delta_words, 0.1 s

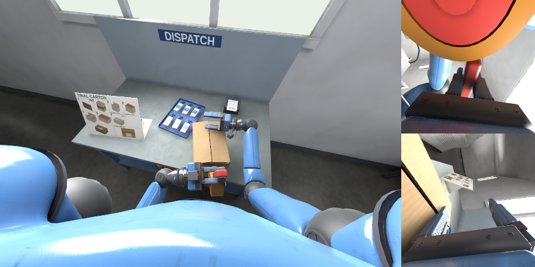R 34 573 446, -97 8 21, -8 -100 1, 93. L 77 476 131, 97 -26 0, -5 -22 97, 26. Base. Camera 847, 0 84 54, 100 0 0

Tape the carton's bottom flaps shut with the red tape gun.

R left 3 down 15 away 1 tipnear 1 tipright 3 open 1 L away 11 tipaway 0 close 26 B500500500
